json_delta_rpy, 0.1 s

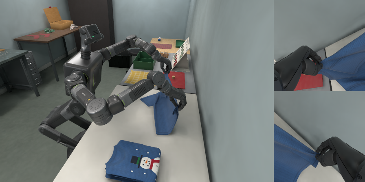R 653 -270 205, 14 2 -99, 98 10 14, 0, tips 17 45 122, 23 59 125, 4 57 125, -12 52 122, -27 53 109. L 609 152 203, 14 2 -99, -98 -11 -14, 0, tips 16 -44 122, 19 -59 125, 4 -57 125, -12 -53 122, -28 -54 109. Base. Camera 511 -1007 747, -9 84 -53, 99 11 1

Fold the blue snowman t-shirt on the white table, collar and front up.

{"right": {"position": {"x": 2.1, "y": 0.2, "z": -1.4}}, "left": {"position": {"x": 1.5, "y": 0.3, "z": -1.9}}}
